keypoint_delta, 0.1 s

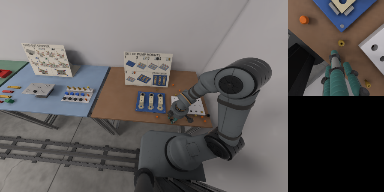R 214 705 263, 0 100 1, 9 -1 100, 34. Base. Head 5 56. Camera 1587, 0 83 56, 100 0 0

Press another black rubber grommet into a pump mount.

R500511501500500500500500500
